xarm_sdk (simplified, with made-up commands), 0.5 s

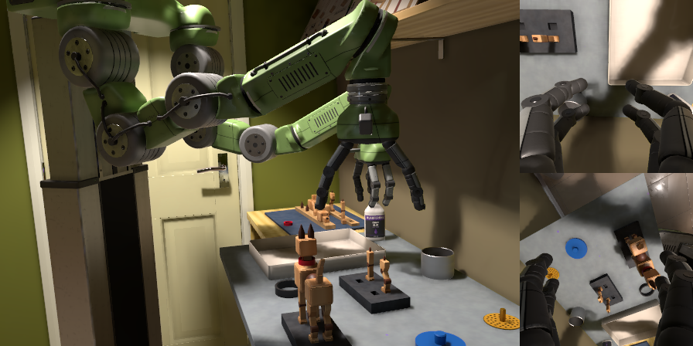R 597 -232 271, 0 0 -100, -99 -14 0, 126, tips 18 -74 147, 18 74 147, -18 74 147, -18 -74 147. L 543 195 178, -1 1 -100, -56 83 2, 46, tips 18 31 147, 18 -31 147, -18 -30 147, -18 30 147. Base. Camera 710 -972 436, -36 92 -16, 93 36 -5
right.set_servo_cartesian([597.4, -232.1, 271.1, 179.9, 0.0, -81.7])
right.set_gripper_position(850)
right.move_thumb(18.4, -73.8, 146.7)
right.move_index(18.4, 73.7, 146.7)
right.move_middle(-18.4, 73.6, 146.7)
right.move_ring(-18.4, -73.7, 146.7)
left.set_servo_cartesian([542.5, 195.3, 178.4, 179.1, 0.2, -145.7])
left.set_gripper_position(308)
left.move_thumb(18.4, 30.6, 147.0)
left.move_index(18.4, -31.2, 146.8)
left.move_middle(-18.4, -30.1, 146.6)
left.move_ring(-18.4, 30.3, 146.7)
base.move(0.0, 0.0, 0.0)

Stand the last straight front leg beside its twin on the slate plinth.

right.set_servo_cartesian([597.5, -231.7, 271.1, 179.9, 0.0, -81.7])
left.set_servo_cartesian([499.7, 315.0, 189.9, 179.0, -0.3, -147.2])
left.set_gripper_position(305)
left.move_thumb(18.4, 30.4, 147.0)
left.move_index(18.4, -31.0, 146.8)
left.move_middle(-18.4, -30.2, 146.6)
left.move_ring(-18.4, 30.0, 146.6)
base.move(0.1, -0.1, 0.0)
